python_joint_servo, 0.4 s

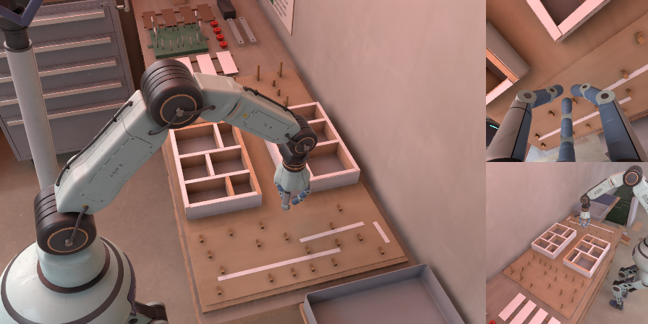R joints -6 32 92 0 49 72, 519 65 90, -1 2 -100, 42 -91 -2, 15, tips 0 -15 146, 13 8 146, -14 7 146. Torso joints 274. Base. Camera 197 -683 1079, 17 67 -72, 97 -25 0
arm.servo_j([-0.113, 0.555, 1.607, 0.006, 0.851, 1.248])
arm.gripper.move(0.015)
arm.move_thumb(0.000, -0.015, 0.146)
arm.move_index(0.013, 0.008, 0.146)
arm.move_middle(-0.014, 0.007, 0.146)
torso.move(0.274)
base.move(0.000, 0.000, 0.000)

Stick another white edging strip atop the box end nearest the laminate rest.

arm.servo_j([-0.010, 0.731, 1.329, -0.001, 0.938, 1.417])
arm.gripper.move(0.016)
arm.move_thumb(0.000, -0.016, 0.146)
arm.move_middle(-0.014, 0.008, 0.147)
